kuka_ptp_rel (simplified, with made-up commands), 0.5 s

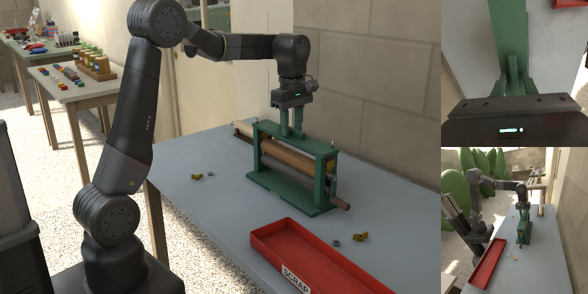R joints 3 32 67 0 81 -83, 591 -90 191, 0 0 -100, -99 16 0, 36. Torso joints 343. Base. Camera -257 -797 619, 59 71 -40, 75 -66 -6

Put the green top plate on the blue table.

PTP_REL {A1 -0.01, A2 0.05, A3 -0.05, A4 -0.01, A5 0.01, A6 -0.02}
GRIP(0.0)
